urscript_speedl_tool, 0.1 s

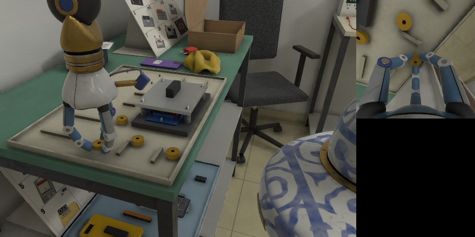R -151 312 444, 0 100 0, -29 0 -96, 20, tips 0 -18 146, 16 9 146, -16 9 147. Base. Camera 1208, 0 51 86, 100 1 0

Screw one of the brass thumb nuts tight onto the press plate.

speedl(in_tool([0.166, -0.138, -0.080, 0.09, 0.00, -1.23]), a=5)
rq_move(246)
set_thumb([0.000, 0.000, 0.000])
set_index([0.000, 0.000, 0.000])
set_middle([0.000, 0.000, 0.000])
set_base([0.000, 0.000, 0.00])
